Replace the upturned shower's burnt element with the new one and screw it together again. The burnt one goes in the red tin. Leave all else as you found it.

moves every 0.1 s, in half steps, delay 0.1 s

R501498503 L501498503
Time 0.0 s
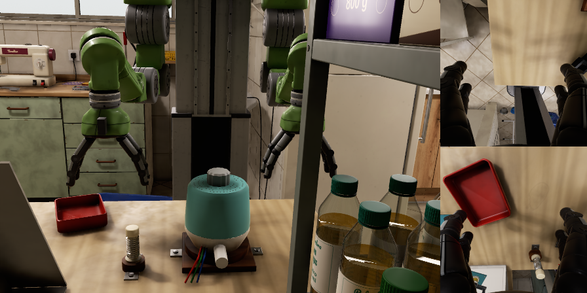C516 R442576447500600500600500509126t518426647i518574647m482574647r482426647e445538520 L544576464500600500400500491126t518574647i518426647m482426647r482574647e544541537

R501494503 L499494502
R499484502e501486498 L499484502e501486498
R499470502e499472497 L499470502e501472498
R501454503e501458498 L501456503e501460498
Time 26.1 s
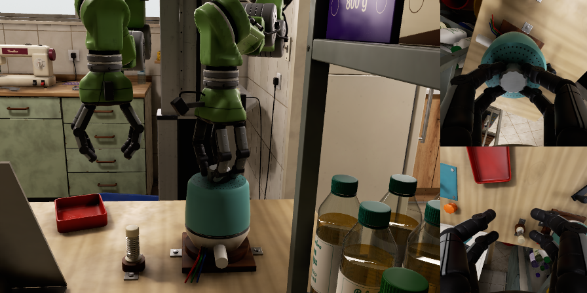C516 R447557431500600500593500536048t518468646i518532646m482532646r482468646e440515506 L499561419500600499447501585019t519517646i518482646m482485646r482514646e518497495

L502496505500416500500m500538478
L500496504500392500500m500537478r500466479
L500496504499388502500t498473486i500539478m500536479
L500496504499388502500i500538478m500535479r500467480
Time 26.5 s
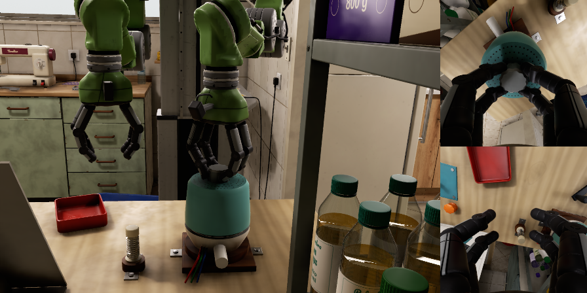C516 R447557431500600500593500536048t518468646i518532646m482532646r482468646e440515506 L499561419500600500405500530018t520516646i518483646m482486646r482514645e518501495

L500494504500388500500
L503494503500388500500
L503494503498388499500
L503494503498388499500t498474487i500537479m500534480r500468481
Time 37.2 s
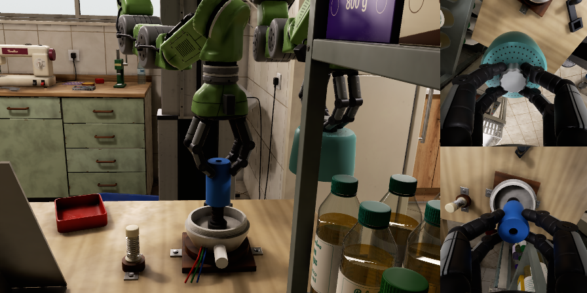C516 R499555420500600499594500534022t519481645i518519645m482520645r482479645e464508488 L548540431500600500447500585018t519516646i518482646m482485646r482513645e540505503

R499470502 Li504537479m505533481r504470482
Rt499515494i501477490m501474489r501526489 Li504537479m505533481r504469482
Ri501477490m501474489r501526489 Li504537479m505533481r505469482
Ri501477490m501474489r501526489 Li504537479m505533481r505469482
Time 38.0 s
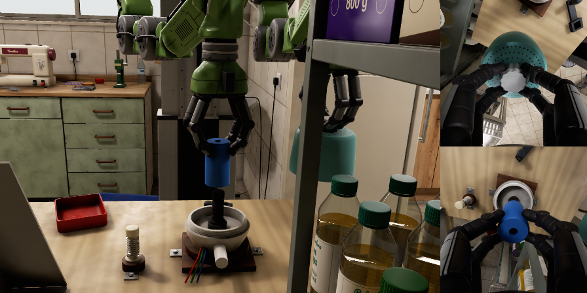C516 R497550422500600500594500534022t519481645i518519645m482520645r482479645e463507490 L548540431500600500447500585018t519516646i518482646m482486646r482513645e540505503

R448500571t499519492i501473488m501471487r501530486 Li505537479m505533481r505469482
R445512578t499521490i501470485m501467484r501533483 Li505537479m505533481r505469482
R447528577t499524488i501466482m501464481r501537480 Li505537479m505533481r505469482
R450546572i501466482m501464481r501537480 Li505537479m505533481r505469482
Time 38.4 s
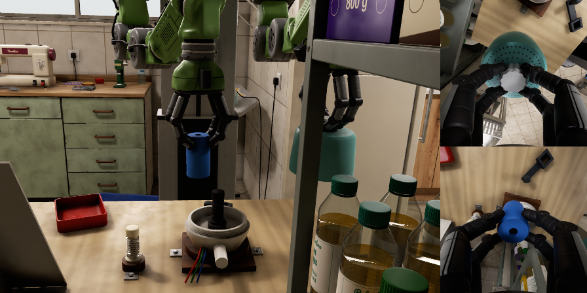C516 R486553437501600499594500534021t519481645i518519645m482520645r482480645e454515505 L548539431500600500447500585018t519516646i518482646m482486646r482513645e540505503

R452560566i501466482r501536480 Li505537479m505533481r505470482
R459572556i501466482m501464481r501536481 Li505537479m505533481r505470482
R468580547 Li505537479m505533481r505470482
R480584530t499519492i501472487m501469486r501531486 Lt497473485i505537479m505533481r505469482
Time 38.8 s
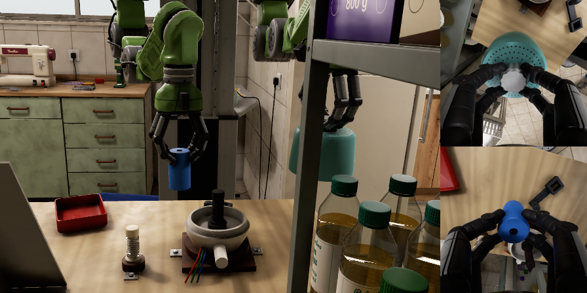C516 R477568449500600499594500534021t519482645i518519645m482520645r482480645e447527518 L548540431500600500447500585018t519516646i518482646m482486646r482513645e540505503

R491584516t499515494i501477490m501474489r501526489 Li505537479m505533481r505469482
R498570505t499516493i501475489m501472488r501528488 Li505537479m505533481r505469482
R499548502t499519491i501471486m501469484r501531484 Li505537479m505533481r505469482
R499528502t499522490i501468484m501465482r501535482 Li505538479m505534481r505469482
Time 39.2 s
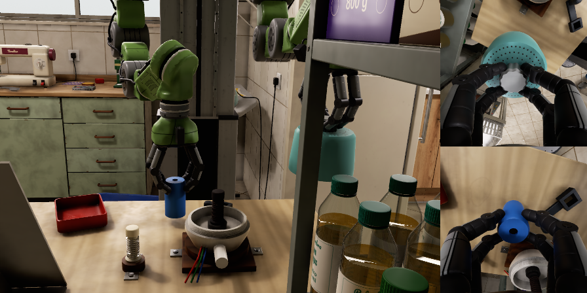C516 R476583451500600500594500534021t519481645i518519645m482520645r482480645e446534521 L548540431500600500447500585018t519516646i518482646m482485646r482513645e540505503

R498516504t499520490i501471485m501468484r501532484 Li505538478m505534480r505469481
R499508502t500509497i500487495m500486495r500514495 Li505538478m505534480r505469481
R499502502t500499500i500500501m500500501r500500501 Li505538479m505534481r505469482
Rt500499500i500501500m500501500r500499500 Li505538478m505534480r505468481
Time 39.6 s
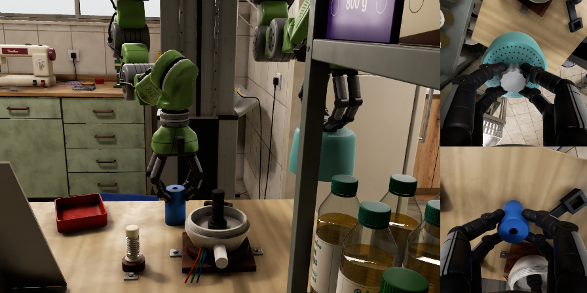C516 R476585451500600500594500534023t519480645i518520645m482521646r482478646e446535521 L548539431500600500447500585018t519516646i518482646m482485646r482513645e540505503

Rt500498500i500501500m500501500r500499500 Li505538478m505534480r505468481
Ri500502499m500501499r500499499 Li505538478m505534480r505468481
Rt499496500i500505500m500504500r500496500 Li505538478m505534480r505469481
Rt499492500i500508500m500507500r500493500 Li505538478m505534480r505469481
Rt499491501i500508501m500507501r500493501 Li505538478m505534480r505468481
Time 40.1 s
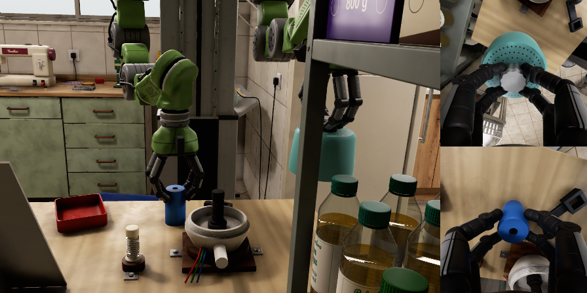C516 R476585451500600500594500534029t519477645i518523645m482524646r482476646e446536521 L548540431500600500447500585018t519516646i518482646m482485646r482513645e540505503

Rt500495501i500505501m500504501r500496501 Lt498472485i505538478m505534480r505468481
Rt500499501i500502501 Li505538478m505534480r505468481
Li505538478m505534480r505468481
Li505538479m505534481r505469482
Li505538479m505534481r505469482
Li505538479m505534481r505469482
Lt498473485i505537479m505534481r505469482
R498486504 Li505537479m505534481r505469482
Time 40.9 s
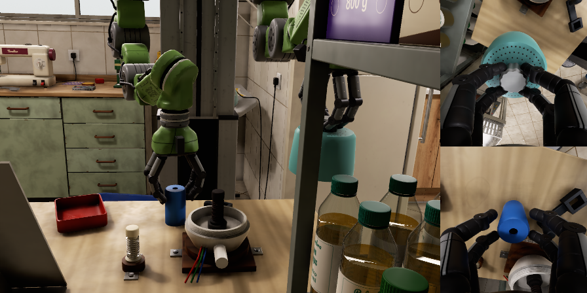C516 R476585451500600500594500534044t519470646i518530646m482530647r482470647e446536521 L548540431500600500447500585018t519516646i518482646m482485646r482513645e540505503

R499470502 Li505537479m505534481r505469482
R506450492 Li505538479m505534481r505469482
R517436477t500501500i500499500m500498500r500502500 Li505538478m505534480r505468481
R532432453i500498500r500503500 Li505538478m505534480r505468481
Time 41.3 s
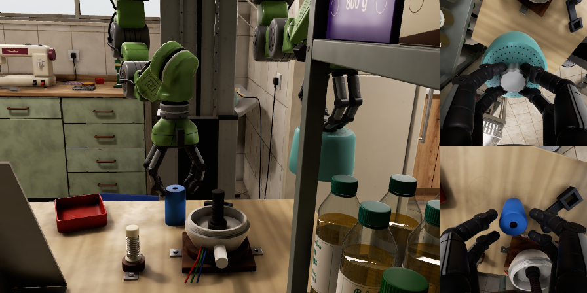C516 R477578449500600500594500534044t519470646i518530646m482530647r482470647e447531518 L548539431500600500447500585018t519516646i518482646m482485646r482513645e540505503

R543438434t500510497i500485496m500485496r500515496 Li505538478m505534480r505468481
R551446422t500503500i500497500m500496500r500503500 Li505538478m505534480r505468481
R554456419t500507499i500490498m500490498r500510498 Lt497472485i505538478m505534480r505468481
R556468415t500498502i500504502m500504502r500496502 Li505538478m505534480r505468481
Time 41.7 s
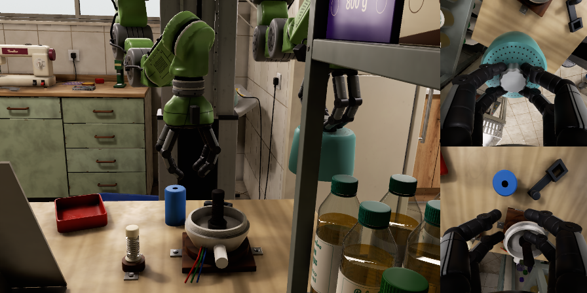C516 R485567437500600500594500534029t519477645i518522645m482521645r482479645e454523505 L548540431500600499447500585018t519516646i518482646m482485646r482513645e540505503

R554482415t500498501 Li505538478m505534480r505468481
R546492428 Li505538478m505534480r505469481
R535496448 Li505538478m505534480r505469481
R519498471r500499500 Li505538478m505534480r505469481
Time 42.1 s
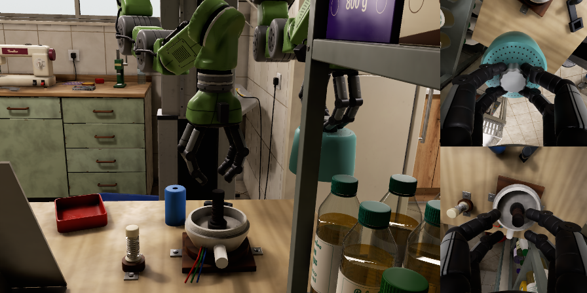C516 R498562418499600501594500534034t519475647i518525647m482525647r482475647e465510485 L548540431500600499447500585018t519516646i518482646m482485646r482513645e540505503

Li505538478m505534480r505469481
Li505538478m505534480r505469481
Li505538478m505534480r505469481
Li505538478m505534480r505469481
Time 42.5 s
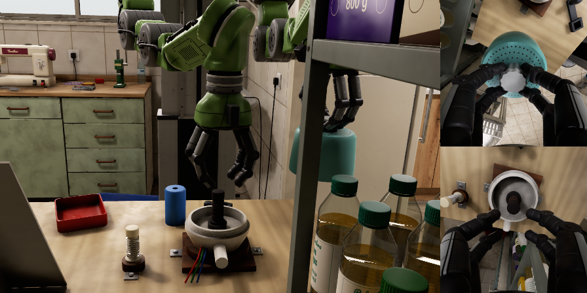C516 R500562415500600500594500534034t519475647i518525647m482525647r482475647e466510484 L548540431500600500447500585018t519516646i518482646m482485646r482513645e540505503

R499510502 Li505538478m505534480r505469481
R499522502 Li505538478m505534480r505469481
R499530502 Li505538478m505534480r505469481
R498536504 Li505538478m505534480r505469481
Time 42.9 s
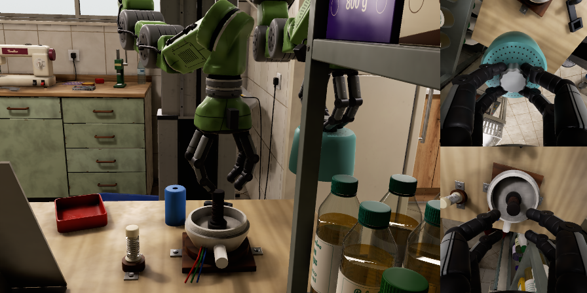C516 R500565415500600500594500534034t519475647i518525647m482525647r482475647e466511484 L548540431500600500447500585018t519516646i518482646m482485646r482513645e540505503

R498532504 Li505538478m505534480r505469481
R498520504 Li505538478m505534480r505469481
R497508503 Li505538478m505534480r505469481
Li505538478m505534480r505469481
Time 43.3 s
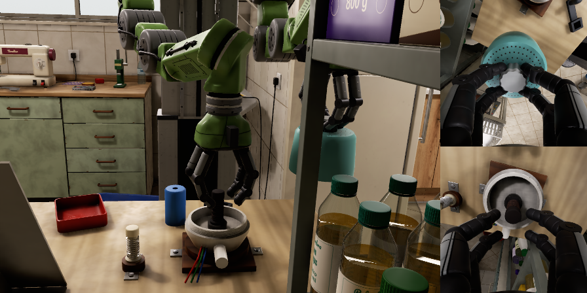C516 R500572415500600500594500534034t519475647i518525647m482525647r482475647e466513485 L548540431500600500447500585018t519516646i518482646m482485646r482513645e540505503

Li505538478m505534480r505469481
Rt500502500i500498500m500498500r500502500 Li505538478m505534480r505469481
Rt500507500i500493500m500492500r500508500 Li505538478m505534480r505469481
Rt500512500i500488500m500488500r500512500 Li505538478m505534480r505469481
Rt500502499i500497499m500496499r500504499 Li505538478m505534480r505469481
